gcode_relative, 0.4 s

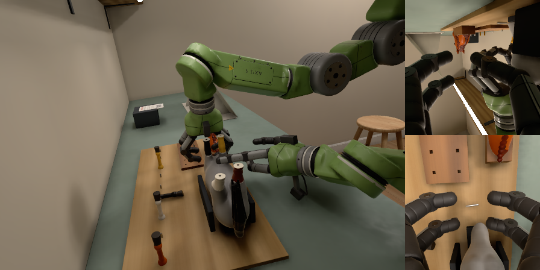R 576 -295 57, -4 -24 -97, -99 17 0, 33, tips 19 -25 131, 18 25 131, -18 24 131, -18 -24 131. L 489 -214 80, 32 -92 -21, 95 32 6, 21, tips 18 4 145, 18 -33 147, -18 -33 146, -18 109 122. Base. Camera 733 260 359, -24 -89 -38, -94 31 -12

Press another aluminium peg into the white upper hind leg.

T1 G91 G1 X-0.2 Y0.3 Z-15.4 A0.0 B0.0 C0.0 S33.1
T2 G91 G1 X0.0 Y0.0 Z0.0 A0.0 B0.0 C0.0 S21.7
